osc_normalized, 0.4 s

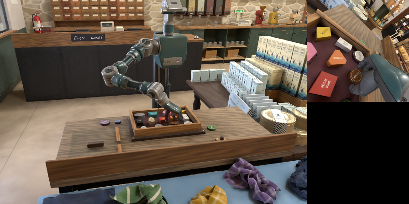R 532 -126 47, 9 -2 -100, 25 97 0, 34, tips 15 13 124, 15 80 125, 6 43 74, -10 40 66, -22 39 59. Base. Camera 1646 -577 699, -88 26 -40, 28 96 1

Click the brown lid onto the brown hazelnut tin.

[-0.012, 0.002, 0.017, -0.032, -0.185, -0.002, 0.29, 0.000, 0.000, 0.000, 0.000, 0.000, 0.000, 0.000, 0.000, 0.000, 0.000, 0.000, 0.000, 0.000, 0.000, 0.000, 0.000, 0.000, 0.000]
